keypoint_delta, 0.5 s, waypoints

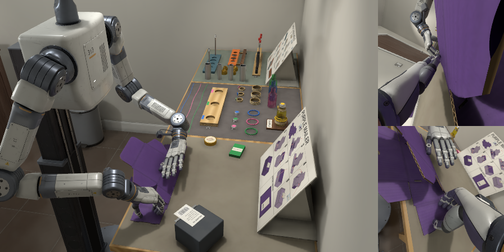R -179 928 922, 1 100 0, 84 -1 55, 40, tips 15 18 124, 21 73 125, 4 74 125, -12 75 122, -27 77 109. L -75 926 1121, 23 86 -46, 38 36 86, 29, tips 54 -104 74, 27 -144 97, 5 -154 102, -18 -145 98, -40 -122 85. Base. Camera 1765, -2 53 85, 100 3 0

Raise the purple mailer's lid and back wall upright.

R498511498514501510488500494t500504500i500499500m500500500r500500500l500499500 L513512506504501504500499496t505503502i500501501m500501500r500501501l500500500 B500500500
